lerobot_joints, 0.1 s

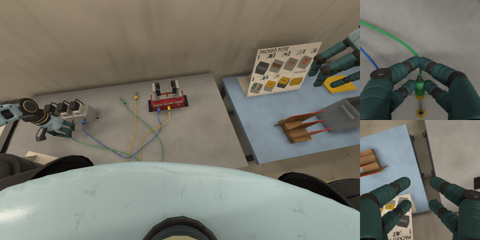R joints 144 77 -117 111 -70 110 124, 380 -360 1269, 0 0 -100, 0 100 0, 24, tips 19 -20 131, 19 20 131, -19 20 131, -19 -20 131. L joints 79 94 -117 80 98 -57 -94, 285 605 904, -8 -2 -100, -21 98 0, 0, tips 19 3 130, 19 -6 132, -19 -12 131, -19 12 130. Torso joints 830. Base. Camera 113 5 1509, 43 3 -90, 7 -100 0
{"right_j1.pos": 143.9, "right_j2.pos": 77.4, "right_j3.pos": -117.4, "right_j4.pos": 111.1, "right_j5.pos": -70.2, "right_j6.pos": 109.7, "right_j7.pos": 124.4, "right_grip.pos": 22, "right_thumb_x.pos": 18.6, "right_thumb_y.pos": -20.1, "right_thumb_z.pos": 130.9, "right_index_x.pos": 18.6, "right_index_y.pos": 20.4, "right_index_z.pos": 131.0, "right_middle_x.pos": -18.6, "right_middle_y.pos": 20.4, "right_middle_z.pos": 131.0, "right_ring_x.pos": -18.6, "right_ring_y.pos": -20.5, "right_ring_z.pos": 131.1, "left_j1.pos": 78.9, "left_j2.pos": 93.8, "left_j3.pos": -116.9, "left_j4.pos": 80.0, "left_j5.pos": 98.4, "left_j6.pos": -57.2, "left_j7.pos": -94.5, "left_grip.pos": 0, "left_thumb_x.pos": 18.6, "left_thumb_y.pos": 2.8, "left_thumb_z.pos": 130.4, "left_index_x.pos": 18.6, "left_index_y.pos": -6.0, "left_index_z.pos": 132.2, "left_middle_x.pos": -18.6, "left_middle_y.pos": -12.4, "left_middle_z.pos": 130.6, "left_ring_x.pos": -18.6, "left_ring_y.pos": 12.1, "left_ring_z.pos": 130.4, "t1.pos": 830.2, "forward.pos": 0.0, "left.pos": 0.0, "turn_left.pos": 0.0}

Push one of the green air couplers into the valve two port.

{"right_j1.pos": 143.9, "right_j2.pos": 77.4, "right_j3.pos": -117.4, "right_j4.pos": 111.1, "right_j5.pos": -70.2, "right_j6.pos": 109.7, "right_j7.pos": 124.4, "right_grip.pos": 22, "right_thumb_x.pos": 18.6, "right_thumb_y.pos": -19.4, "right_thumb_z.pos": 130.3, "right_index_x.pos": 18.6, "right_index_y.pos": 20.8, "right_index_z.pos": 131.1, "right_middle_x.pos": -18.6, "right_middle_y.pos": 20.8, "right_middle_z.pos": 131.1, "right_ring_x.pos": -18.6, "right_ring_y.pos": -20.3, "right_ring_z.pos": 131.1, "left_j1.pos": 78.9, "left_j2.pos": 92.4, "left_j3.pos": -116.7, "left_j4.pos": 78.6, "left_j5.pos": 98.5, "left_j6.pos": -57.6, "left_j7.pos": -93.8, "left_grip.pos": 0, "left_thumb_x.pos": 18.6, "left_thumb_y.pos": -25.7, "left_thumb_z.pos": 109.8, "left_index_x.pos": 18.6, "left_index_y.pos": 37.3, "left_index_z.pos": 93.5, "left_middle_x.pos": -18.6, "left_middle_y.pos": 28.4, "left_middle_z.pos": 98.8, "left_ring_x.pos": -18.6, "left_ring_y.pos": -28.3, "left_ring_z.pos": 99.5, "t1.pos": 830.2, "forward.pos": -0.1, "left.pos": 0.0, "turn_left.pos": 0.0}
